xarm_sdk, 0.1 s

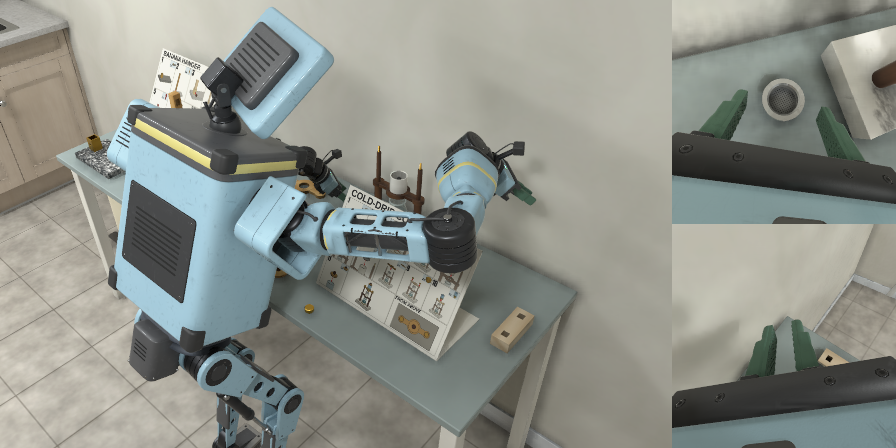R 551 -532 351, 56 -53 -64, -69 -72 0, 19. L 593 95 44, 55 -32 -77, -50 -87 0, 80. Base. Camera -627 -1024 1207, 57 55 -61, 68 -74 -3
right.set_servo_cartesian([550.6, -531.8, 350.7, -179.9, -50.4, -43.8])
right.set_gripper_position(148)
left.set_servo_cartesian([593.2, 94.9, 43.8, 179.9, -39.8, -29.7])
left.set_gripper_position(621)
base.move(0.0, 0.0, 0.0)

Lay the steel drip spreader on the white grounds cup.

right.set_servo_cartesian([550.4, -531.7, 351.0, -179.9, -50.4, -43.9])
left.set_servo_cartesian([605.5, 87.9, 26.8, 179.9, -39.9, -29.7])
base.move(-0.1, 0.0, 0.0)
